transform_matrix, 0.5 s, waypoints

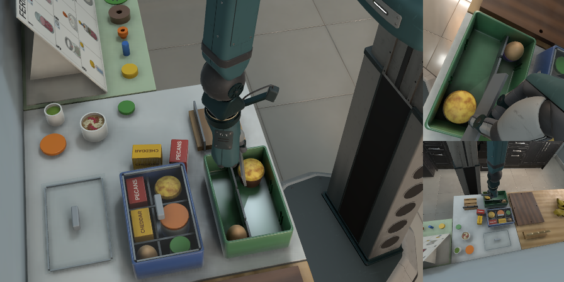R 403 72 113, -34 -51 -79, 42 67 -61, 0, tips 36 47 121, 21 46 121, 6 38 69. Camera 725 746 1076, -24 -57 -78, -93 38 0
matrix: -0.843 0.420 -0.336 0.403 0.538 0.671 -0.510 0.072 0.011 -0.611 -0.791 0.113; gripper: 0.000; thumb: 0.036 0.047 0.121; index: 0.021 0.046 0.121; middle: 0.006 0.038 0.069

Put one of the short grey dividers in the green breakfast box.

matrix: -0.980 0.151 -0.132 0.407 0.200 0.778 -0.595 0.087 0.012 -0.609 -0.793 0.113; thumb: 0.029 0.049 0.121; index: 0.021 0.045 0.120; middle: 0.006 0.038 0.068
